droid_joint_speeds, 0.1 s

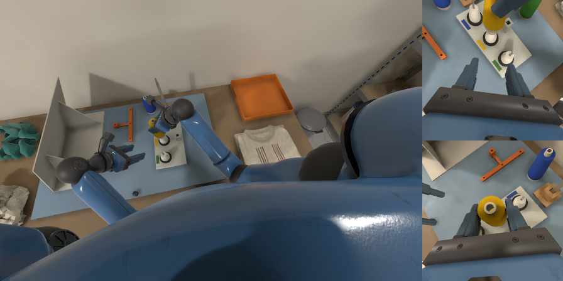R joints -31 12 113 19 -85 158, 486 130 192, 35 59 -73, 86 -51 0, 49. L joints 25 -11 137 40 -109 124, 389 226 174, 42 -48 -77, -76 -65 0, 54. Torso joints 666. Base. Camera 79 0 792, 41 -12 -90, -27 -96 1

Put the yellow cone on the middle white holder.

[0.00, -0.07, -0.12, 0.00, 0.18, -0.06, 0.55, 0.00, 0.00, 0.00, 0.00, 0.00, 0.00, 0.42, 0.000, 0.000, 0.000, 0.00]
